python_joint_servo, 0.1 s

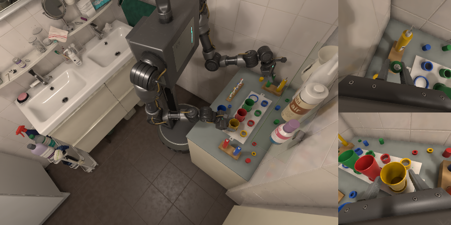R joints -9 5 -23 111 2 -46 0, 479 -99 64, 76 29 -58, 37 -93 1, 74. L joints 17 -5 8 99 21 -85 -32, 597 297 103, 50 -2 -87, -5 -100 0, 27. Torso joints 883. Base. Camera 470 -590 1093, -34 34 -88, 87 47 -16
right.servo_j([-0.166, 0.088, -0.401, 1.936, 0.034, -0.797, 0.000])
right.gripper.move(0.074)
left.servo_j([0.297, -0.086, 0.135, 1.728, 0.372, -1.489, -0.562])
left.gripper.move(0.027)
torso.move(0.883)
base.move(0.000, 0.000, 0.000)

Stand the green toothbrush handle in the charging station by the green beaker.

right.servo_j([-0.203, 0.103, -0.401, 1.999, 0.041, -0.819, -0.006])
left.servo_j([0.308, -0.051, 0.091, 1.772, 0.389, -1.553, -0.529])
left.gripper.move(0.021)
